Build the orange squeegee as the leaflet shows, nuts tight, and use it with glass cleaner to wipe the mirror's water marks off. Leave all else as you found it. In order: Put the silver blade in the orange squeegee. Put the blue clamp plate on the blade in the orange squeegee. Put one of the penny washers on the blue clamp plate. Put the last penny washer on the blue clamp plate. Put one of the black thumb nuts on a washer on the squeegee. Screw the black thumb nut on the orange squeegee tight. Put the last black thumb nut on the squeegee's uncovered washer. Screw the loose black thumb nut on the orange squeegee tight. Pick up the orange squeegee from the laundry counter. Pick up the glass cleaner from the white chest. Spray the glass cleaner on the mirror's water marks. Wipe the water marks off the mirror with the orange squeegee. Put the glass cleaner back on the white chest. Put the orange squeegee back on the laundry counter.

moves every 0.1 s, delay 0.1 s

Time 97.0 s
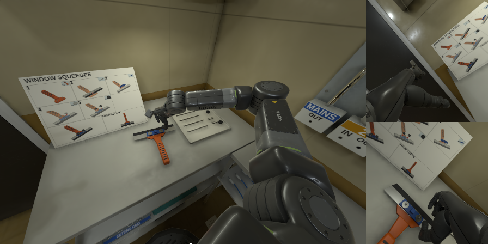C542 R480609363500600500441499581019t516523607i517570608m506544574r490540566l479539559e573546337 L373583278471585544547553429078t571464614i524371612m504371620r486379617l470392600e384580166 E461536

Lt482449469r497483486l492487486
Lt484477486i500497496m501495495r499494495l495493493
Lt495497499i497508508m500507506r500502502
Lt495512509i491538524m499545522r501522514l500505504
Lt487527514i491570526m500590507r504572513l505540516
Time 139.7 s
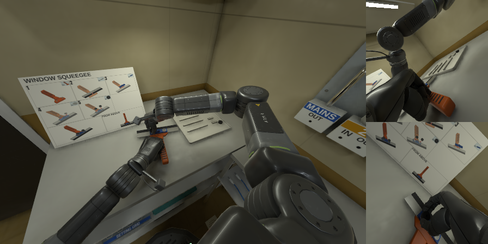C542 R469614359500600499445501584016t516532624i523562625m505565625r490540561l479540555e561553340 L485615333521579557472561426000t521456580i517449625m506456574r490460566l478461560e418614230 E461536

R500498500501552500500t501521492i498491497m500486494r500501497l500501498 Li500504498
R500498499500537500500l500501498
R501498498500516499500t500518494i499493498m500488495
R501498498t501521492i499491497m500486494r499501499l500501499
Rt501524491i498488496m500484493
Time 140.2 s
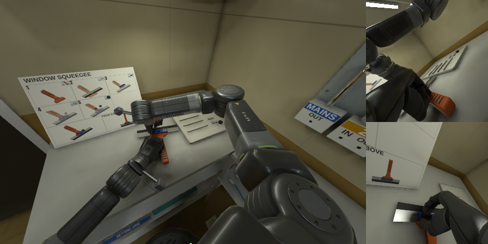C542 R469614359500600500513500599017t516532624i524563625m506565625r491541557l479541552e544554342 L485615333522579557472561426000t521456580i517450625m506456574r490460566l478461560e418614230 E461536

Rt501522492i498489497m500486494 Li500503499
R501498498500501500500t500509498i499496499m500494498
R501498498500500500500t500499500i500501500m499500500r501499500l500499500
R500499499499483500500t500499500i500501500m499501500e516495500
R500499499499462500500t500498500i500502500m500501500
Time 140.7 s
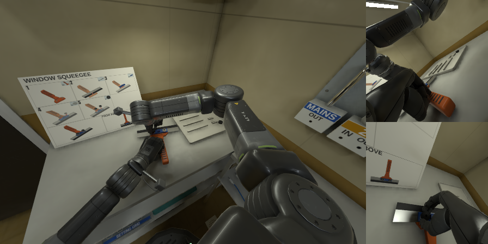C542 R469614359500600500506500600020t516530624i524564625m506567626r491541557l478541551e545554342 L485615333522579557472561426000t521456580i517449625m506456574r490460566l478461560e418614230 E461536

R501499499500448500500t500498500i500502500m500502500
R501499499500445500500t499497500i500504500m500504500e546497493
R500499499500448500500
R499498499500453501500t499497500i500501500m500501500r500500501l501500501e527492494
R500501499500456501500i500501500r500500504l500500503
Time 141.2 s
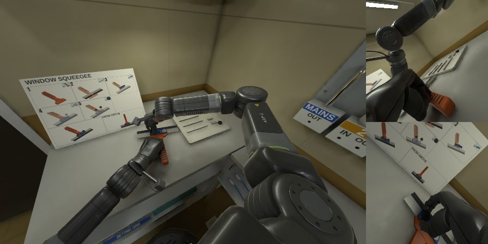C542 R468614359501600500426501567028t516527624i524568625m506570626r491541557l478540551e564552340 L485616333521579557472561426000t521456580i517449625m506456574r490460566l478461560e417614230 E461536

R500499500500460501500t499498500r500499504l500501504
R500498500500462501500r499500506l500499505 Li501505498
R499498500500467501500t499503500i500496500m501495499r499500506l501499506
R500499501500480501500m501494499
R501499501500492500500t500504500i500495500
